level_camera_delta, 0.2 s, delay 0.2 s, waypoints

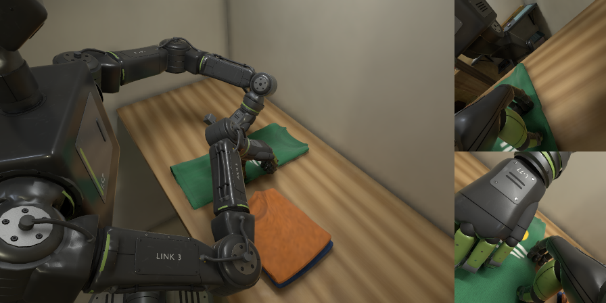R 52 643 614, 1 100 1, 85 -2 52, 54, tips 14 8 124, 21 78 126, 4 77 125, -12 76 122, -28 75 109. L -15 643 713, 0 100 0, 85 0 52, 49, tips 15 -13 124, 21 -77 125, 4 -78 125, -13 -76 122, -28 -75 109. Base. Camera 661, -3 68 73, 100 5 0

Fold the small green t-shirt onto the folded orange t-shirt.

R502503500499500501490t501505500i500495500m500495500r500495500l501495500 L499503500501500498491t500495500i500505500m500505500r500505500l501505500 B500500500
